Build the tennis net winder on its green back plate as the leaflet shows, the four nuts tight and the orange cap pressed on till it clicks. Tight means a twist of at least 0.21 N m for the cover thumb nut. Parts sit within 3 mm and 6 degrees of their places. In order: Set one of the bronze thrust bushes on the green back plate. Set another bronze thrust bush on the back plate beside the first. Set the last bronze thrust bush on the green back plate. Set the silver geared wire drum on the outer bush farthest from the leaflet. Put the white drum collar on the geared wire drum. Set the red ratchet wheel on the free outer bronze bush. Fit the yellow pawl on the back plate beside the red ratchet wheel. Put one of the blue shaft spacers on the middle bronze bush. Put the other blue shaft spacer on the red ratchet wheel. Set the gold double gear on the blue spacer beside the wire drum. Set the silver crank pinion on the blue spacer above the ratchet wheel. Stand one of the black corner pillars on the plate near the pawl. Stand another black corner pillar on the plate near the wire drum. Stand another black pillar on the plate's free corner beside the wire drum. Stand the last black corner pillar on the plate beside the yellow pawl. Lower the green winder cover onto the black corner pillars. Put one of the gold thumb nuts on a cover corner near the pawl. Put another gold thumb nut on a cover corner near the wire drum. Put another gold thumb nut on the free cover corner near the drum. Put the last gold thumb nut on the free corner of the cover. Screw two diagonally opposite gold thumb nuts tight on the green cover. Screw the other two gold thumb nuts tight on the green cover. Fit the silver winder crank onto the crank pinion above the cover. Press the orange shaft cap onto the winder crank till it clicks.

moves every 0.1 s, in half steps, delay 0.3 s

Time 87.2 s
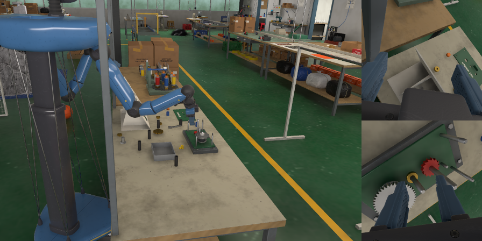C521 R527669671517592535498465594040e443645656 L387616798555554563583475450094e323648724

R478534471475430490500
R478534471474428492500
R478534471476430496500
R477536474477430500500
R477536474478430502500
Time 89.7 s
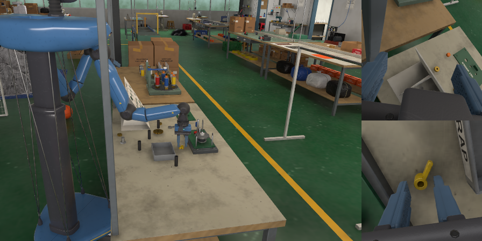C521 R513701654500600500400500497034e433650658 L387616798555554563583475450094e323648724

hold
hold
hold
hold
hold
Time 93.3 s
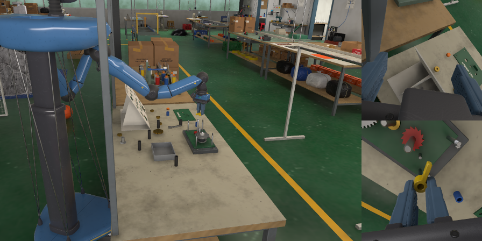C521 R540667698500600501413500549016e465626677 L387616798555554563583475450094e323648724

hold
hold
hold
R499514498502502499500
R500528500502504499500
R500538500500504500500
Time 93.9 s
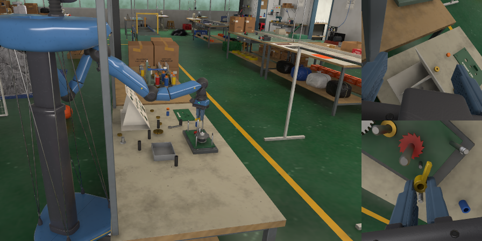C521 R540674697500600500414500552016e464627677 L387616798555554563583475450094e323648724

R500542500500504500500
R499538498500504500500
R499532498500504500500
R502522499
R500512500
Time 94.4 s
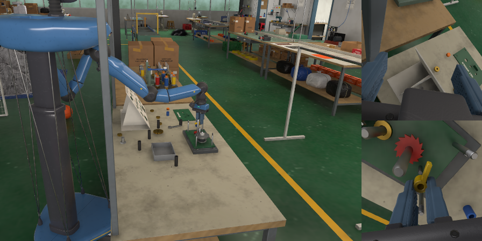C521 R540683697500600500416500554016e463628677 L387616798555554563583475450094e323648724

R500508500
R500510500
R500504500
hold
hold
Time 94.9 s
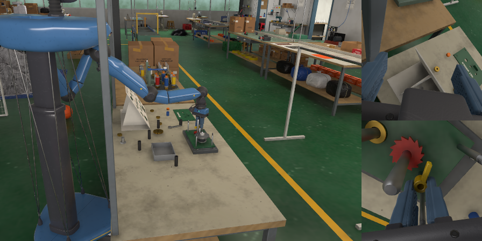C521 R540688697500600500417499556016e463629676 L387616798555554563583475450094e323648724

hold
R500512500
R500526500
R500526500
R500518500
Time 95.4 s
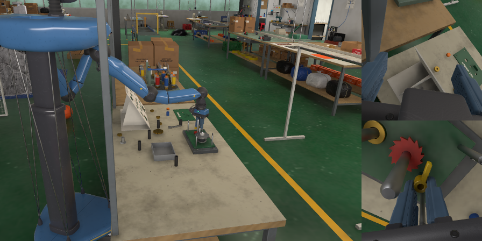C521 R540689697500600500417500556016e463628676 L387616798555554563583475450094e323648724

hold
hold
hold
hold
R499500498500500500515
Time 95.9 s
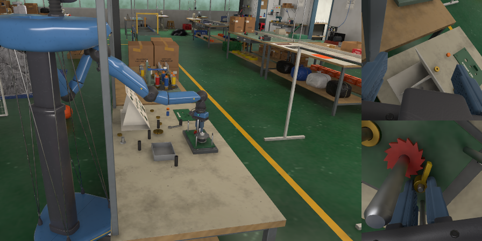C521 R540694697500600500417500556016e463628677 L387616798555554563583475450094e323648724

R499500498500500500507
hold
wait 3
R500490500
R500472500
R498450501
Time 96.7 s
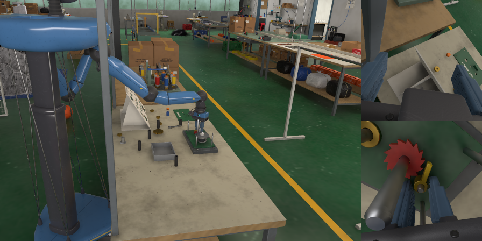C521 R540695697500600500417500556023e463628676 L387616798555554563583475450094e323648724

R497430502501498497500
R492416502502488492500
R484408505505476485500
R473416509505464478520
R462432514504452467500
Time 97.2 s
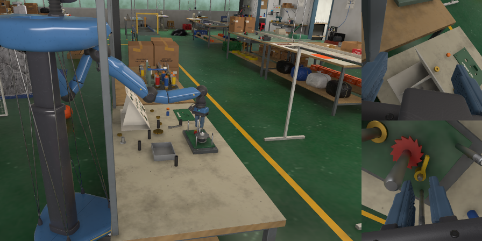C521 R540684697501600501417500555023e462629676 L387616798555554563583475450094e323648724

R456454515501444460500
R456474515497442457500
R459488518493442458500
R463496520488442458500
R468502524484444458500
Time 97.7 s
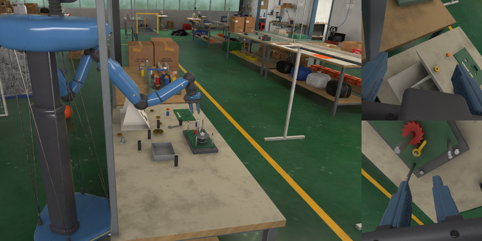C521 R532664700525596509405523521039e448642674 L387616798555554563583475450094e323648724

R475506529477444462500
R485510537471444468500
R497514542466444474500
R509522546461444479500
R522526552458444486500
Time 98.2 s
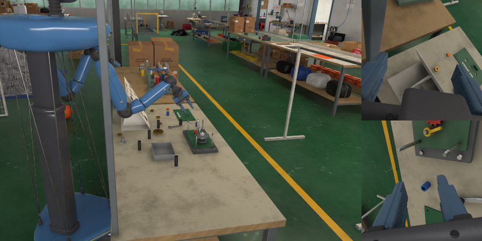C521 R522663706553583518424556466043e426653670 L387616798555554563583475450094e323648724

R533530557457444495500
R541534559455446504500
R546538561455446506500
R547540562457444510500
R544544557464448510500
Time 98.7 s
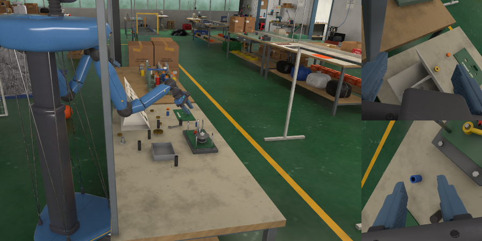C521 R526669720555581518466542416043e428651675 L387616798555554563583475450094e323648724

R536548548470454509500
R525546534478466506500
R513536518489482505500
R506524506497494502500
R501508502500498500500
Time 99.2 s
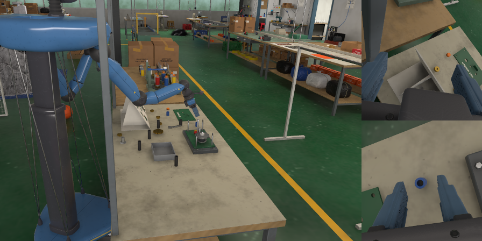C521 R539682736541591509512505401043e447638689 L387616798555554563583475450094e323648724

R499500498
hold
hold
R500512500500500500494
R500526500
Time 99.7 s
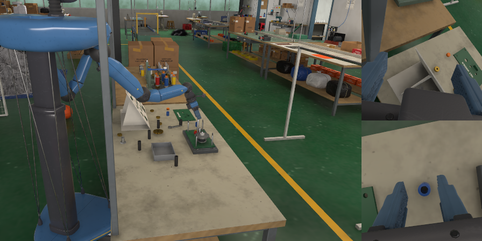C521 R541687738538592508521500402043e450634692 L387616798555554563583475450094e323648724

R500536500
R500538500
R500532500
R500520500
R499510498
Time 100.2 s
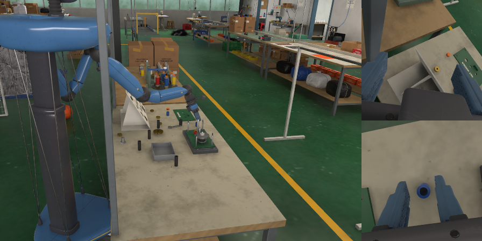C521 R541693738538592508521500402037e451634692 L387616798555554563583475450094e323648724

hold
hold
R500498500500500500462
hold
hold
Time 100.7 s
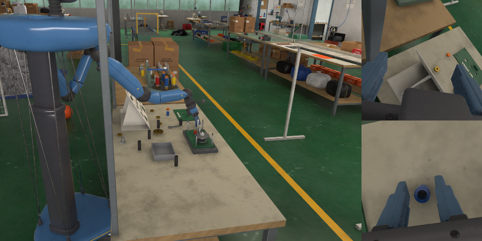C521 R541698738538592508521500402037e451634692 L387616798555554563583475450094e323648724

hold
hold
hold
hold
hold
R500482500503504501500
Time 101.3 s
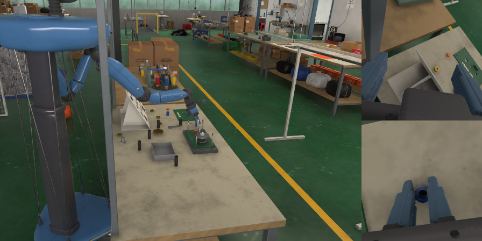C521 R541698738538592508521500402021e451634692 L387616798555554563583475450094e323648724

R497466499507512503500
R495466496514530508500
R494472494521546511500
R494474494525558515500
R493476492527564517500
R494476494528566518500
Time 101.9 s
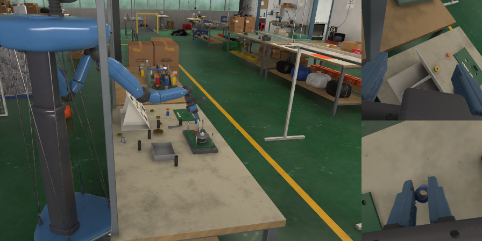C521 R540692738536593509504509400021e450634691 L387616798555554563583475450094e323648724

R492478495526566519500
R491480494523566519500
R491480494523566519500
R491480494521566520500
R491480494520566521500
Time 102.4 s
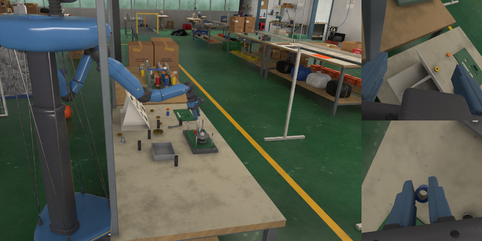C521 R538685736528595513443527422021e452634690 L387616798555554563583475450094e323648724

R494480494520568521500
R494482494520568521500
R491482494518568522500
R491480494516568523500
R491480494515568524500
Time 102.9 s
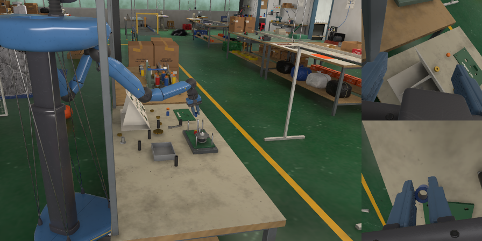C521 R536680735519596518405523479021e454633688 L387616798555554563583475450094e323648724

R491482494513568525500
R491484494511568526500
R493482492511568526500
R494482494511568526500
R491482494509568527500
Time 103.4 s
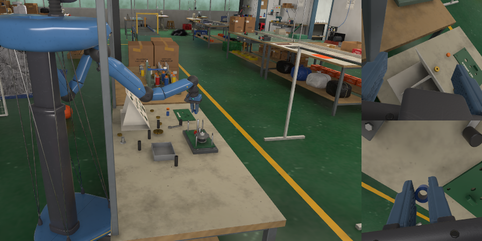C521 R534675733511597522410500544021e456632687 L387616798555554563583475450094e323648724

R491482494508568528500
R491482494505568527500
R491482494503566528500
R491482494503566528500
R493482492503568528500
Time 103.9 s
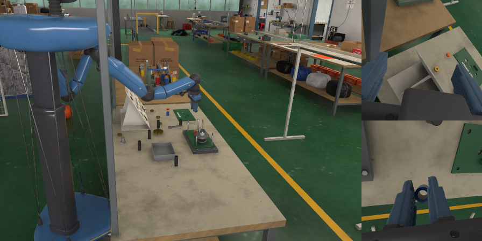C521 R532670731502596526459477588021e458630685 L387616798555554563583475450094e323648724

R493482492502568529500
R491482494500566531500
R492482495499566533500
R492482495496566533500
R491484494495564531500
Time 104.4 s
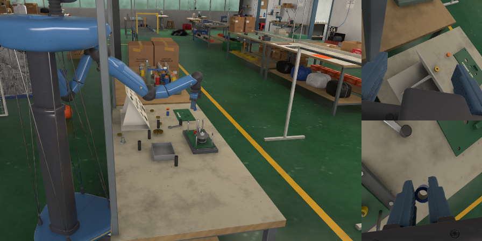C521 R529665729493595530528473592021e461629684 L387616798555554563583475450094e323648724

R493484492496560528500
R494484494497550525500
R495488496496538521500
R496494498497526514500
R497498499499512505500
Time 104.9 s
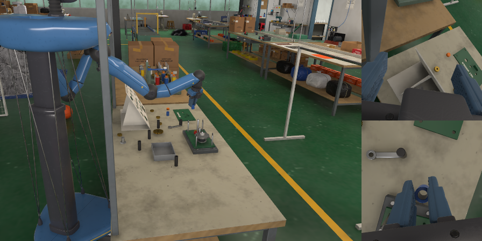C521 R527661728485593534580491559021e463627682 L387616798555554563583475450094e323648724

R500498500499504503500
hold
hold
hold
hold
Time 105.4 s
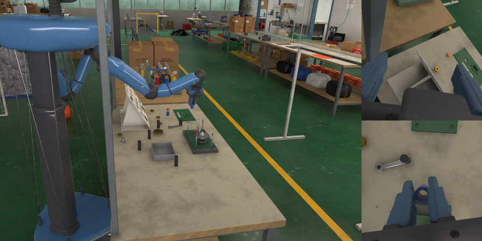C521 R527660727482592535589500545021e464626682 L387616798555554563583475450094e323648724

B499501495
B496505482
B493510465
R497496495502500499500 B490514451
B489516443
B489516442
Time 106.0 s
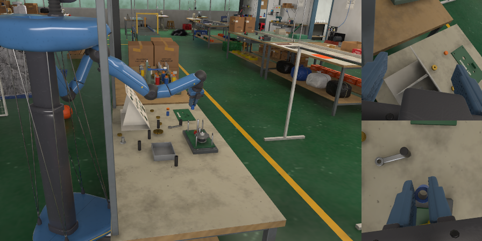C521 R528660720484592535591500541021e464626679 L391616796558554561581475446094e324648724

B490514450
B493510464
B497505481
B503498494
B511489500
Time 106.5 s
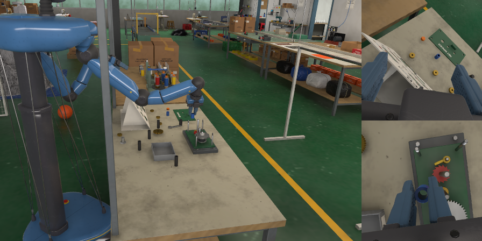C521 R526659678492592539597499522021e455626651 L407615780569554549568475431094e328648724

B518482501
B520480501
B517483500
R500500500 B509490500
hold
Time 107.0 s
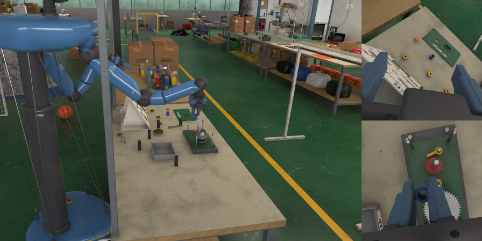C521 R533659677493592539598499520021e459626648 L416615780570554547567475430094e334648725

hold
hold
hold
hold
hold
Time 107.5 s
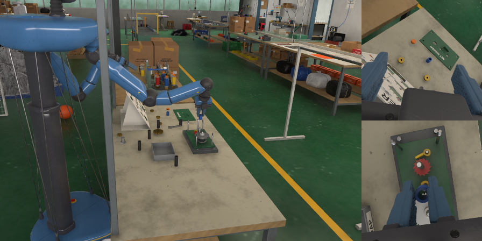C521 R538659677493592539598499521021e466626650 L421615781570554547567475430094e341648727

hold
hold
hold
R496512498
R498532497
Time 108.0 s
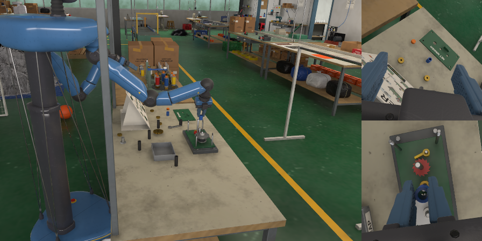C521 R539660678492592539598500521021e466626650 L422616781569554547567475430094e341648727

R500542496
R500544496
R498538497
R496528498
R499514498
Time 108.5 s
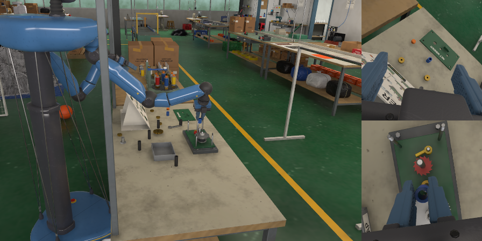C521 R538667677492592539598500521021e464628649 L422616781569554547567475430094e341648727

R499504498497500499500
hold
R501500502500500500500
hold
hold
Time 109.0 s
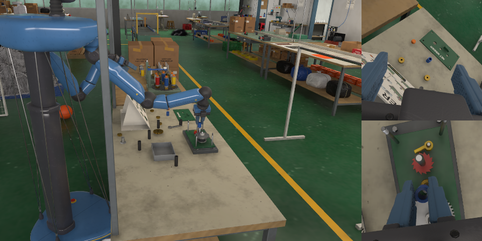C521 R538672676492592538598500521021e463629649 L421616781570554547567475430094e341648727

R500500500
R502502499
R503504501
R503506501501502502500
R500512500
R499518498
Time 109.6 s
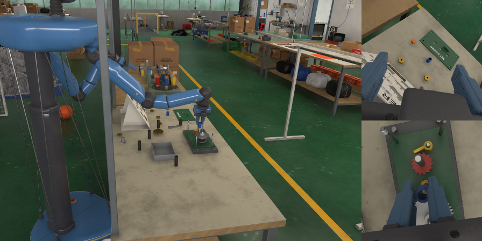C521 R538672677492592538598500521021e463629649 L421616781570554547567475430094e341648727

R499530498
R500542500
R500548500
R500546500
R499534498
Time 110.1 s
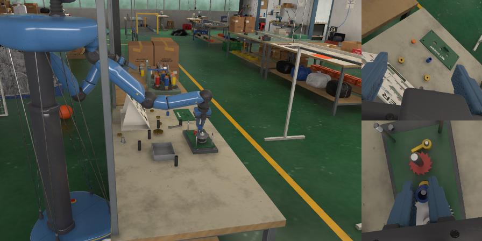C521 R538677677492592539598500520021e464629649 L421616781570554547567475430094e341648727

R497520499
R498510501
hold
hold
R500498500500500500514
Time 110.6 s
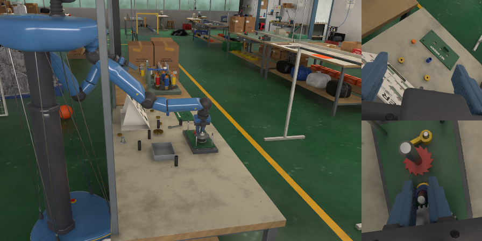C521 R538688677492592539598500520020e463629649 L421616781569554547567475430094e341648727

R500498500500500500507
hold
hold
R499496498
R499480498
R500462500
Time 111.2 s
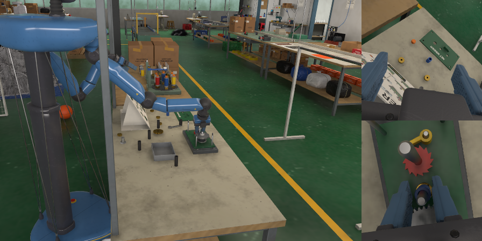C521 R538688677492592538598500520035e463629649 L421616781570554547567475430094e341648727

R499442505
R494430518500500500516
R488442549503502501500
R481462580504506500500
R477482596504506500500
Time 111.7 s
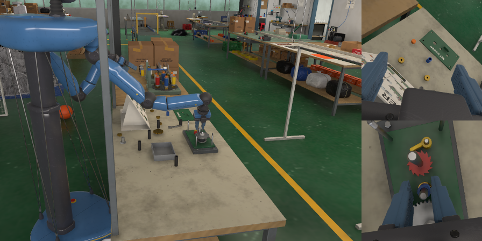C521 R538678677492592538598500519027e463629649 L421616781569554547567475430094e341648727

R475492602504506500500
R475496602505506501500
R474498600505506501500
R471502599504506500500
R468504597504506500500
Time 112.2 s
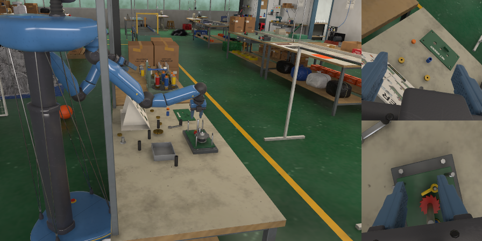C521 R533671701495591542599499514043e460631658 L421616781569554547567475430094e341648727

R465504596504506500500
R461506594504506500500
R457510592505506501500
R456512590505506501500
R454514589504506500500
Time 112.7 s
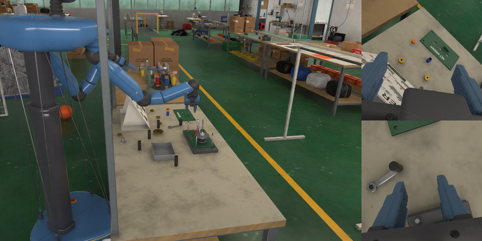C521 R525672729497589545600499509043e455633669 L421616781569554547567475430094e341648727

R448516588504506500500
R446518584505506501500
R442518582505506501500
R441520580504506500500
R440522579504506500500
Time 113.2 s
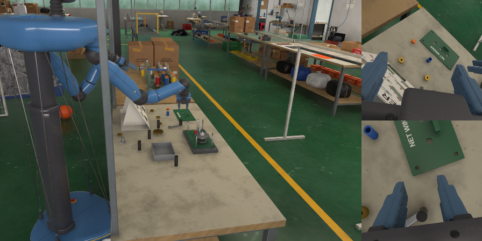C521 R512676754499587549600499503043e448634679 L421616781569554547567475430094e341648727

R440522579505506501500
R442522578505504501500
R447518570504504500500
R455516560504504500500
R466512544
